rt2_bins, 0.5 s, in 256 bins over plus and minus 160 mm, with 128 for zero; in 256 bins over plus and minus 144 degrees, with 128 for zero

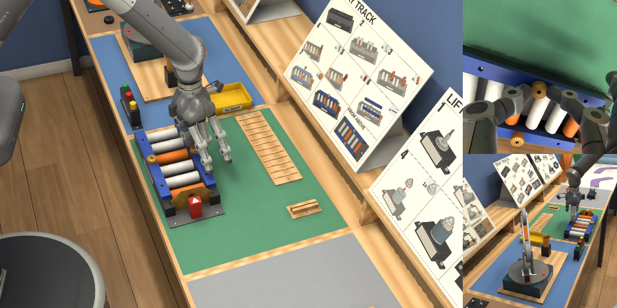R 605 39 79, 4 -5 -100, 58 -81 7, 20, tips 0 -24 176, 30 100 174, 0 20 178, -30 100 174. Base. Camera 610 -1245 1238, 5 73 -68, 100 -6 1

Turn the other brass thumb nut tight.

0 127 128 128 128 128 74 245 128 128 128 128 128 128 128 128 128 128 128 128 128 128 128
